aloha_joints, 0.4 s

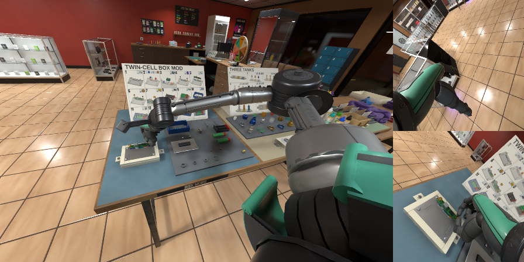R joints 121 58 -120 118 56 -59 75, 535 -194 37, 6 0 -100, 100 -4 6, 0, tips 16 36 106, 20 56 108, 6 44 73, -10 40 65, -22 40 59. L joints 109 68 -61 106 69 -112 58, 477 359 298, 0 0 -100, -85 -53 0, 96, tips 15 12 123, 21 -106 124, 4 -106 125, -13 -107 122, -28 -104 102. Torso joints 233. Base. Head -40 30. Camera 130 -59 400, 59 -56 -59, -64 -76 9
[1.905, 1.182, -1.059, 1.852, 1.199, -1.946, 1.009, 1.00, 0.015, 0.012, 0.123, 0.021, -0.106, 0.124, 0.004, -0.106, 0.125, -0.013, -0.107, 0.122, -0.028, -0.104, 0.102, 2.108, 1.010, -2.092, 2.062, 0.977, -1.024, 1.312, 0.00, 0.016, 0.036, 0.106, 0.020, 0.056, 0.108, 0.006, 0.044, 0.073, -0.010, 0.040, 0.065, -0.022, 0.040, 0.059, 0.233, 0.000, 0.000, 0.000, -0.704, 0.522]

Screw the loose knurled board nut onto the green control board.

[1.905, 1.183, -1.059, 1.852, 1.200, -1.946, 1.008, 1.00, 0.015, 0.012, 0.123, 0.021, -0.106, 0.124, 0.004, -0.106, 0.125, -0.013, -0.107, 0.122, -0.028, -0.104, 0.102, 2.107, 1.009, -2.092, 2.064, 0.976, -1.024, 1.315, 0.02, 0.020, 0.033, 0.105, 0.018, 0.061, 0.108, 0.006, 0.044, 0.073, -0.010, 0.040, 0.065, -0.021, 0.040, 0.059, 0.233, 0.000, 0.000, 0.000, -0.703, 0.523]
